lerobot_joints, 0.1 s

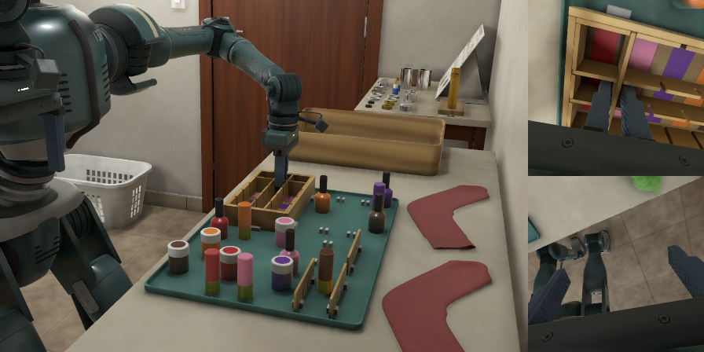R joints 117 76 -89 128 -67 107 -124, 310 -301 270, 0 0 -100, 0 -100 0, 110. L joints 74 89 -90 121 -98 76 42, 328 396 48, 0 -2 -100, 17 -99 2, 13. Torso joints 382. Base. Camera 886 -786 520, -43 84 -33, 89 46 2
{"right_j1.pos": 117.3, "right_j2.pos": 75.9, "right_j3.pos": -88.7, "right_j4.pos": 127.8, "right_j5.pos": -67.0, "right_j6.pos": 107.3, "right_j7.pos": -124.5, "right_grip.pos": 100, "left_j1.pos": 73.5, "left_j2.pos": 89.3, "left_j3.pos": -89.6, "left_j4.pos": 120.8, "left_j5.pos": -97.6, "left_j6.pos": 76.0, "left_j7.pos": 42.1, "left_grip.pos": 12, "t1.pos": 381.9, "forward.pos": 0.0, "left.pos": 0.0, "turn_left.pos": 0.0}

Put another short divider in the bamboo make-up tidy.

{"right_j1.pos": 117.3, "right_j2.pos": 75.9, "right_j3.pos": -88.8, "right_j4.pos": 127.8, "right_j5.pos": -67.0, "right_j6.pos": 107.3, "right_j7.pos": -124.5, "right_grip.pos": 100, "left_j1.pos": 75.3, "left_j2.pos": 89.7, "left_j3.pos": -87.3, "left_j4.pos": 121.5, "left_j5.pos": -95.4, "left_j6.pos": 79.6, "left_j7.pos": 41.5, "left_grip.pos": 12, "t1.pos": 381.9, "forward.pos": 0.0, "left.pos": 0.0, "turn_left.pos": 0.0}
